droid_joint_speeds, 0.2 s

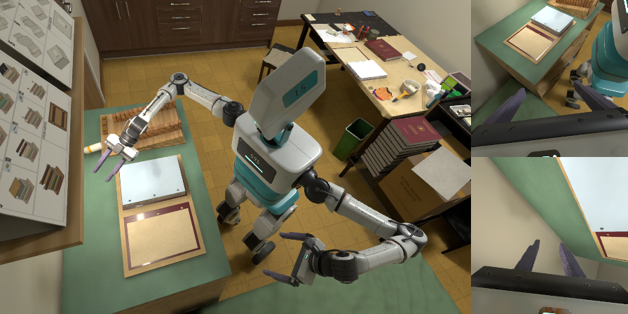R joints 85 80 -89 106 62 -37 9, 612 -407 170, 81 9 -57, -34 88 -34, 52. L joints 55 106 -35 123 -41 80 -43, 307 293 259, 14 -58 -80, -93 -35 10, 128. Torso joints 375. Base. Camera 658 325 1151, -46 -38 -80, -75 66 12

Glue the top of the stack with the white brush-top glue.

[-0.03, 0.03, 0.09, -0.55, 0.63, -0.21, -0.21, 0.59, 0.00, 0.00, 0.00, 0.00, 0.00, 0.00, 0.00, 0.00, 0.000, 0.000, 0.000, 0.00]
